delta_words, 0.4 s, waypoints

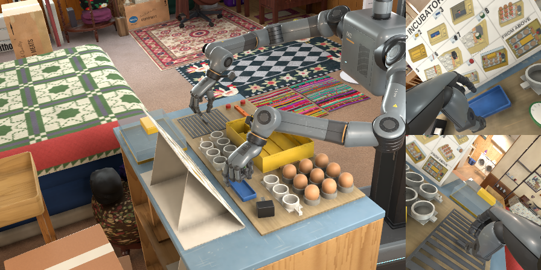R -72 856 1625, 0 100 0, -92 0 -40, 21, tips 17 28 124, 25 65 125, 6 65 124, -13 41 67. L 40 879 1177, 0 100 -1, 84 0 54, 38, tips 17 -9 124, 27 -84 125, 6 -44 75, -13 -40 67. Base. Camera 1704, -4 51 86, 100 9 0

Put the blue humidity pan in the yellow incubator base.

R right 0 open 1t500500500i500500500m500500501r500499500 L down 14 tipaway 0 close 9t500494500i500509500m500500500r500500500 B500500500
